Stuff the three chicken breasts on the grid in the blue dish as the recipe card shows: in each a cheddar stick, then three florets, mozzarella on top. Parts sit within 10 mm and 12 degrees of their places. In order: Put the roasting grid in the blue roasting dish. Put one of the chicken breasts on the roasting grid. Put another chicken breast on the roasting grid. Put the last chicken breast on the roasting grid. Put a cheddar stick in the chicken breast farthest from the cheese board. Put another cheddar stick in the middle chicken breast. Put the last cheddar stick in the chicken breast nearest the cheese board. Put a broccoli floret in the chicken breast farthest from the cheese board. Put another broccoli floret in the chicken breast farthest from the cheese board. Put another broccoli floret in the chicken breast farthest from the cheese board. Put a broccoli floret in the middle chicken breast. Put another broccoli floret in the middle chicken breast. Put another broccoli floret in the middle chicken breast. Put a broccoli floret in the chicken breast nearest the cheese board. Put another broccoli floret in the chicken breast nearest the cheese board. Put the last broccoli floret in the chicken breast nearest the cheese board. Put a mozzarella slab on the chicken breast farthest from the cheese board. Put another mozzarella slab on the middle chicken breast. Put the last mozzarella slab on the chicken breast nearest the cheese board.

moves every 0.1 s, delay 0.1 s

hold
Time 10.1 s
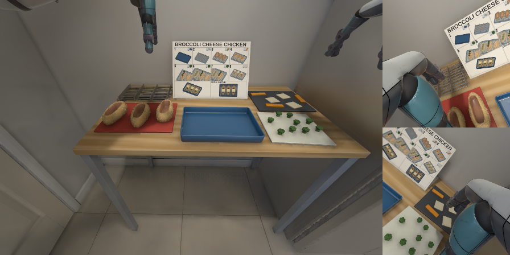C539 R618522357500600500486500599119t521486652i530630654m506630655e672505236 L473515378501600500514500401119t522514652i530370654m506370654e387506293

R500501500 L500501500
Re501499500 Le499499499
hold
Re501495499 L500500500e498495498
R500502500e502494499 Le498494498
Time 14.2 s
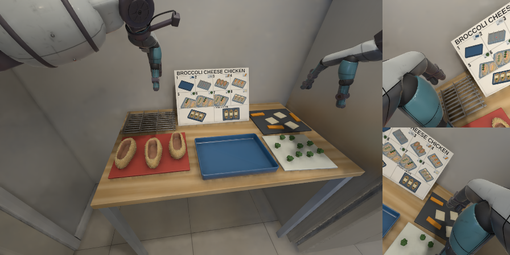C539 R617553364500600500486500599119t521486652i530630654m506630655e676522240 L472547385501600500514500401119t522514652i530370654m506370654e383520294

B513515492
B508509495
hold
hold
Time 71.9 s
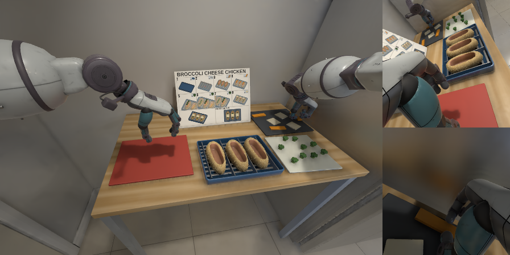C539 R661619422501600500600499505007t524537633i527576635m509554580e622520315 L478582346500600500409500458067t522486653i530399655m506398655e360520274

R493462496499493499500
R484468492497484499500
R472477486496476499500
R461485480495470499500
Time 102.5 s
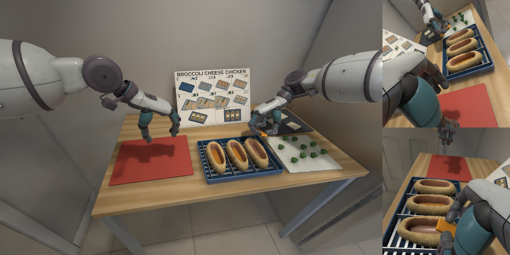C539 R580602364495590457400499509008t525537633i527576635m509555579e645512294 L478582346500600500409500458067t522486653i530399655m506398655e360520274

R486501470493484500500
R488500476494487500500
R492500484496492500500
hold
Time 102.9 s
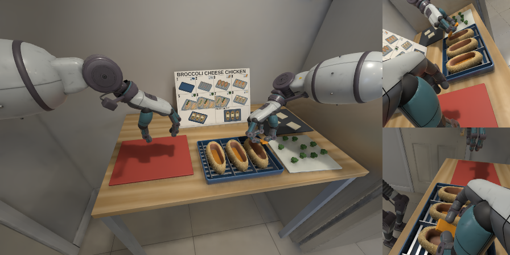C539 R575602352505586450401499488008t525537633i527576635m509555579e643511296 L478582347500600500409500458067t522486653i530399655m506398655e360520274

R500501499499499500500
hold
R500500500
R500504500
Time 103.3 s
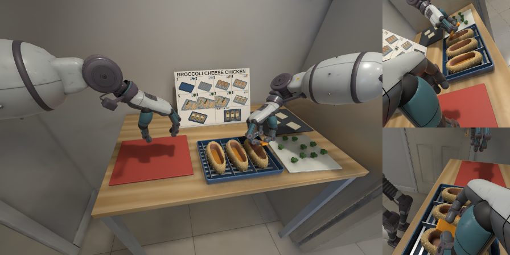C539 R574602352506586449401499487008t525537633i527576635m509555579e642511297 L478582347500600500409500458067t522486653i530399655m506398655e360520274

R501511500
R501518500499499500500
R501521500
R500520500
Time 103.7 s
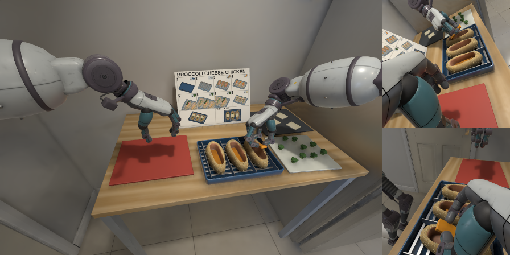C539 R574607352506585448401499486008t525537633i527576635m509555579e641512299 L478582347500600500409500458067t522486653i530399655m506398655e360520274

R500515500
R500509500e500507502
hold
hold
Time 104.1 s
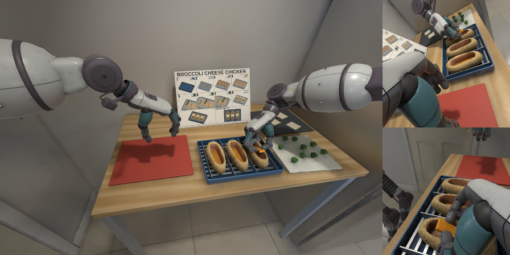C539 R574612352506585448401499486008t525537633i527576635m509555579e640515301 L478582346500600500409500458067t522486653i530399655m506398655e360520274

hold
hold
Rt500505499i500495498
Rt499500500i500499500
Rt500499500i500501500
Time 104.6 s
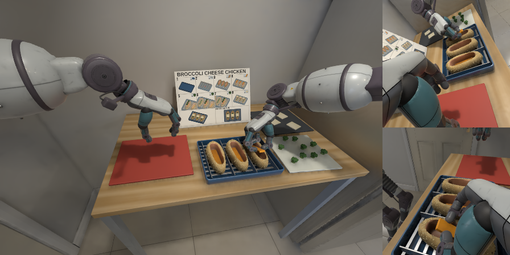C539 R574612352507585448401499486008t525537633i527576635m509555579e640515301 L478582346500600500409500458067t522486653i530399655m506398655e360520274

hold
Rt500498500i500501499
Rt500498500
Rt500494501i500504499
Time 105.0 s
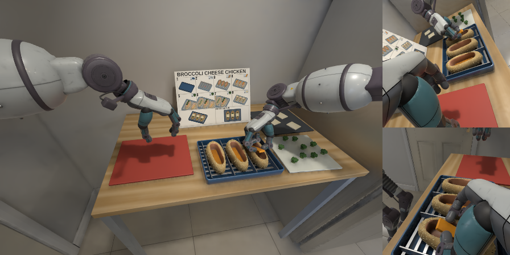C539 R574612352507585448401499486009t526536632i527578635m509555579e640515301 L478582346500600500409500458067t522486653i530399655m506398655e360520274

Rt500493501i500505500
Ri500504500
Rt499495501i500501501
R500496500t499497501
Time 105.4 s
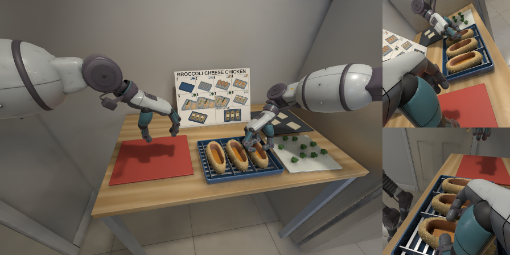C539 R574612352507585448401499486017t526531632i527582635m509555579e640515301 L478582346500600500409500458067t522486653i530399655m506398655e360520274

R500488500i500499500
R501478499501500500500t499502501i499501500m500499514
R503470498504500501500t499502500i499499499
R511470497508500501500t500506498i500496498m500500508
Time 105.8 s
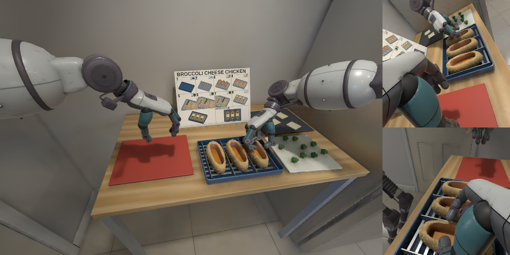C539 R575607351507586449401499486019t525528633i527582635m509554582e641513299 L478582346500600500409500458067t522486653i530399655m506398655e360520274

R522478495512500501500t499502500i499501500m500501503
R526487494512500502500t499502500e530502465
R523494495510500502500
R515498498507500501500t500501500
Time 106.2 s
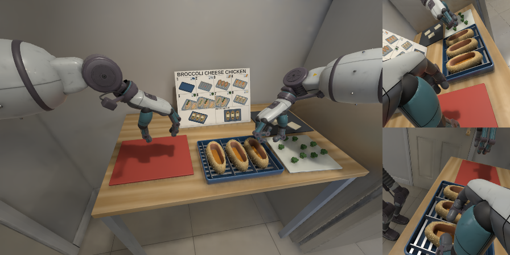C539 R582598350505593462401499486015t524532633i526582635m509554592e651510287 L478582347500600500409500458067t522486653i530399655m506398655e360520274

R506500500
hold
hold
hold
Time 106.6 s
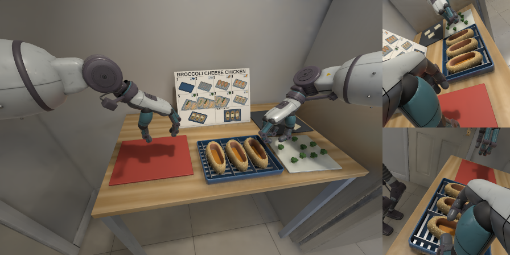C539 R585598350504595468401499486015t524533633i526583635m509554592e655511282 L478582347500600500409500458067t522486653i530399655m506398655e360520274

Rt500499502i499502503
Rt501492510i498511512
Rt501477519i496528519
R500500500t501466518i497538514
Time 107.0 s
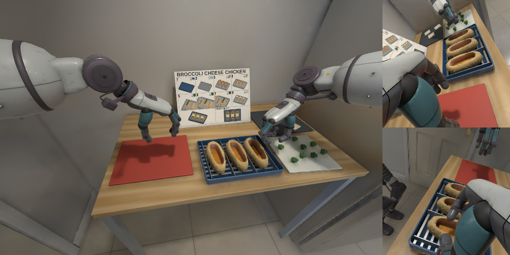C539 R585598350504595468401499486019t524531636i524587640m509554592e654511282 L478582347500600500409500458067t522486653i530399655m506398655e360520274

Rt499466510i499532505
Rt498476501i500515499
Rt497488498i500507498
Rt497493498i500503499
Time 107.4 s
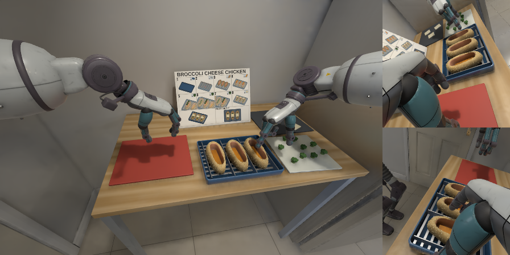C539 R586598350504595468401499486077t524493654i522627654m509554592e655511282 L478582347500600500409500458067t522486653i530399655m506398655e360520274

hold
R503501502501503500500t499506501i500490502
R509502507502508500500t500511501i500486502
R514502511503513500500t500512501i500485501
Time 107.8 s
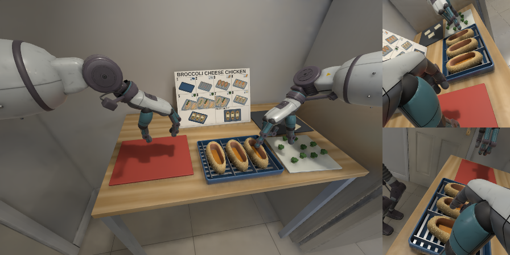C539 R586598350504595469401499487083t521488652i521628653m509554592e655511281 L478582346500600500409500458067t522486653i530399655m506398655e360520274

R517503513504516500500t500510500i500488500
R519503514505517500500t500509500i500490500
R518502515505517500500t500510500i500489500
R517502515505517499500t500511500i500489500
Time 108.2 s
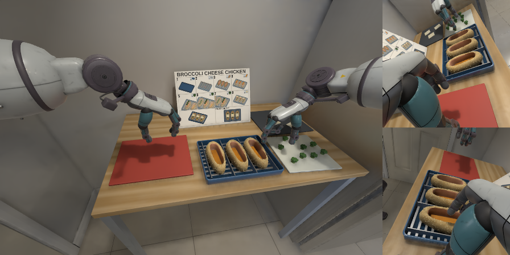C539 R592600356498596473400500509059t522502653i522609654m509554592e660514275 L478582347500600500409500458067t522486653i530399655m506398655e360520274

R518503514505517499500t500511500i500489500e513511480
R517503514506517499500t500511500i500489500e513512479
R518503514505517498500t500510500i501489500e512510479
R517503514505517498500t500510500i500495500
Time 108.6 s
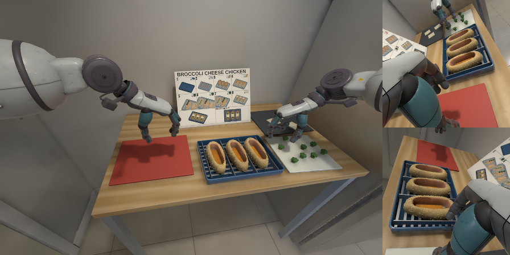C539 R599601362493598481406500533039t522515653i522595655m509554592e665517267 L478582346500600500409500458067t522486653i530399655m506398655e360520274

R517503514505517498500t500509500i501496500
R517504514505517497500t500506499i501492499m500500499
R517502515505517497500t500498500i500499500m500500501
R516503514504517497500t500499500
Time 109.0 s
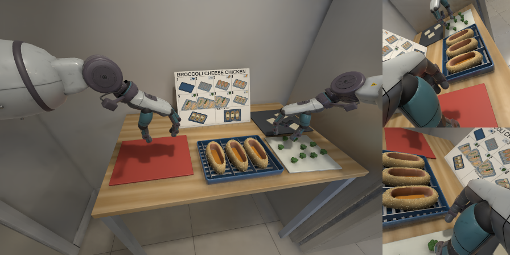C539 R606602368492599488415500553026t521525653i522589655m509554592e668521260 L478582347500600500409500458067t522486653i530399655m506398655e360520274

R516503514504517497500t500504500i500498500m500500501
R516503515504518496500t501518497i502484497m500500497
R517503515504518496500t500502500i500501500m499500500
R516503514503516496500e500496498
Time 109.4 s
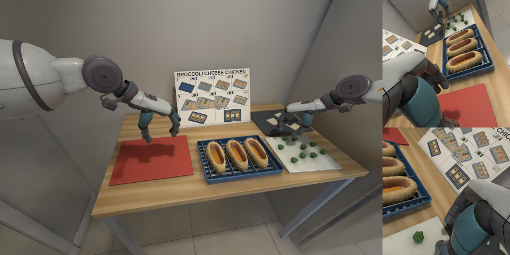C539 R614604375495600495434500575017t522530653i523582654m509554592e669521257 L478582347500600500409500458067t522486653i530399655m506398655e360520274

R514503512502515496500m500500502e499495500
R510502509502511497500
R505501505502506498500t500499500
hold
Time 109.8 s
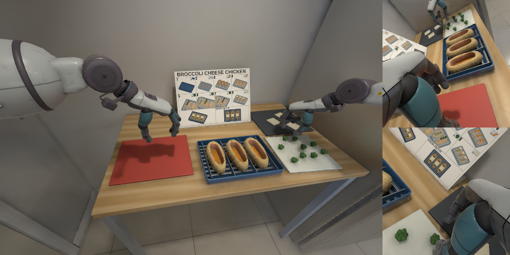C539 R620605380499600499451500587023t521528653i523588654m509554593e669519256 L478582346500600500409500458067t522486653i530399655m506398655e360520274

hold
hold
R499507498
R499514497
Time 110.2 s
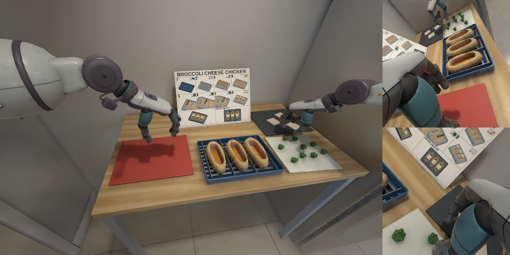C539 R620605381500600500452500588023t521528653i523588654m509554593e669518256 L478582346500600500409500458067t522486653i530399655m506398655e360520274

R500520497500499499500
R500522499
R500519500
R500514500
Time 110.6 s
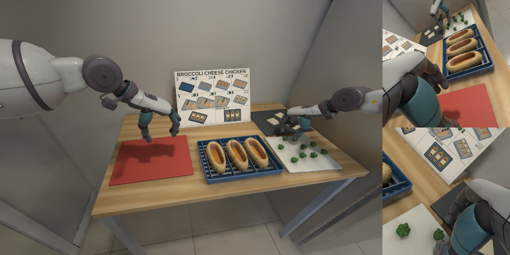C539 R620612380501600500451500587023t521528653i523588654m509554593e669519258 L478582346500600500409500458067t522486653i530399655m506398655e360520274

hold
R500502499
hold
R500500500
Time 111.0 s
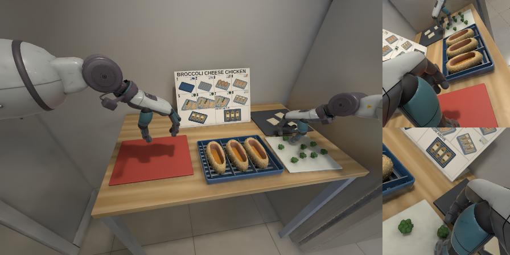C539 R620616380501600500451500587023t521528653i523588654m509554593e668519259 L478582346500600500409500458067t522486653i530399655m506398655e360520274

hold
R500502501
R500504500
R500505500
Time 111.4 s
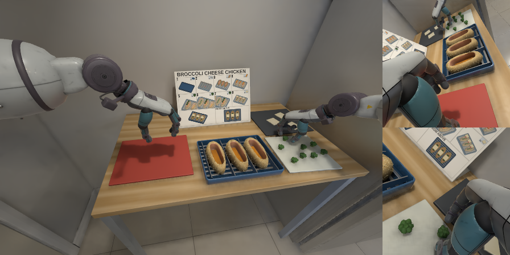C539 R620616380501600500451500587023t521528653i523588654m509554593e668519259 L478582346500600500409500458067t522486653i530399655m506398655e360520274

R500505500
R500505500
R500505500
R500505500
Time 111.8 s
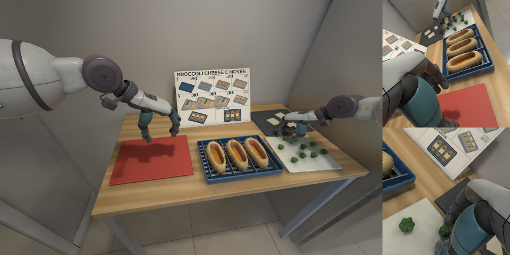C539 R620618380501600500451500587023t521528653i523588654m509554593e668519260 L478582346500600500409500458067t522486653i530399655m506398655e360520274

R500500500
hold
hold
hold
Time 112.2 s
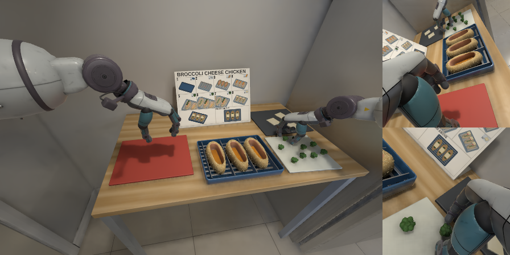C539 R620618380501600500451500587023t521528653i522588654m509554593e668519260 L478582346500600500409500458067t522486653i530399655m506398655e360520274

hold
hold
R500498500
R500496500
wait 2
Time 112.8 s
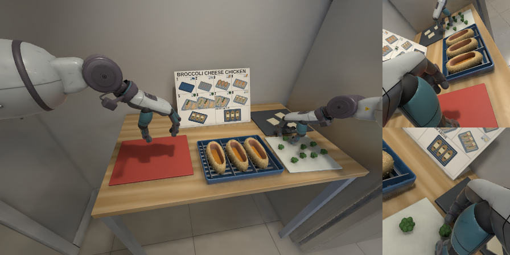C539 R620618380501600500451500587023t521528653i522588654m509554593e668519259 L478582346500600500409500458067t522486653i530399655m506398655e360520274

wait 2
Rt500503500i500498500
R500499500500501501500t500505500i500497500
Ri500496500
Rt500504500i500496500
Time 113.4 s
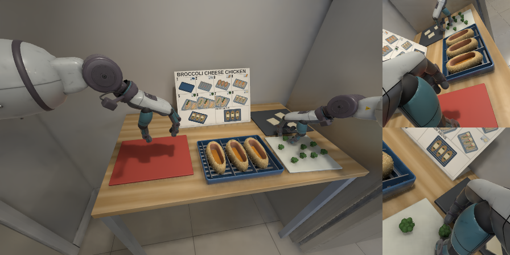C539 R620617380500600500452500588020t522530653i523587654m509554593e668519259 L478582346500600500409500458067t522486653i530399655m506398655e360520274

Rt500503500i500496500
R500499500t500503500
Rt500503500i501496500
Rt500503500
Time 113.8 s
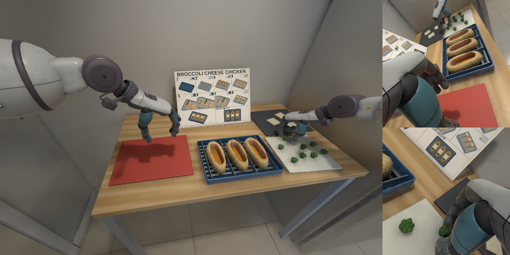C539 R620617380500600500452500588014t522534653i523583654m509554593e668519259 L478582346500600500409500458067t522486653i530399655m506398655e360520274

Rt499503500i500496500
R500498500t500504500i500497500
R500491500t500501500i500499500
R500483499t501504499i501497499m500500497
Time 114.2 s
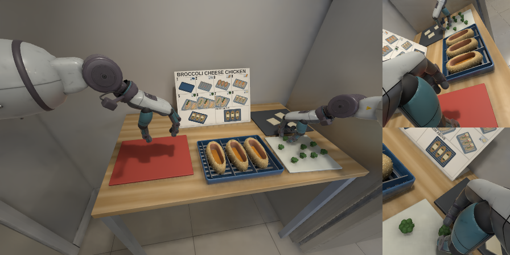C539 R620617380500600500452500588010t521536653i523580655m509554593e668519259 L478582346500600500409500458067t522486653i530399655m506398655e360520274

R497471498i501496499m500499496
R492465497499501500500t501506499i501494499
R485472496m500500496e491462501
R482484494500502500500m500500496e477435513
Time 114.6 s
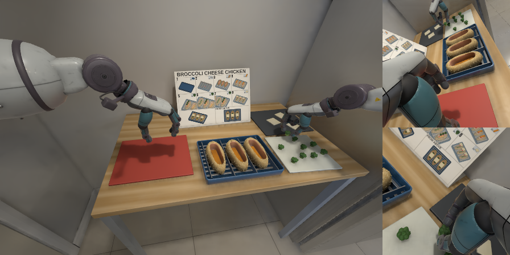C539 R619608379499600500452499588009t522537653i524579655m509554590e669517255 L478582346500600500409500458067t522486653i530399655m506398655e360520274

R481490493500503499500m500500496e470428515
R482491492m500500496e469439514
R480493491499502500500e466445515
R474496489500503500500m500500497e458444519
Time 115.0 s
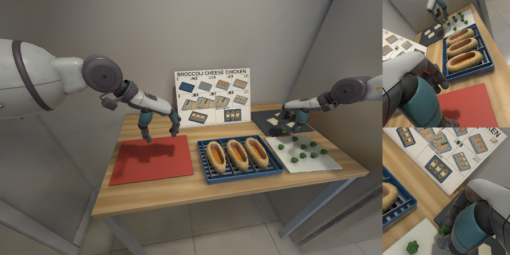C539 R612601376500600500455500589008t522538653i524579655m509554586e659491261 L478582346500600500409500458067t522486653i530399655m506398655e360520274

R468499488500504500500m500501497e450444523
R464499486500504500500e444448524
R459500484499504500500e438452525
R457501483499504500500
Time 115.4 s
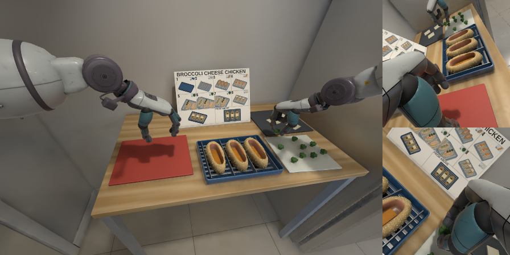C539 R599599371500600500460500592009t522538653i524579655m509555581e638468270 L478582346500600500409500458067t522486653i530399655m506398655e360520274

R467501487500503500500
R480502491500502500500
R488501494e489495503
R488500495500501501500e499499500
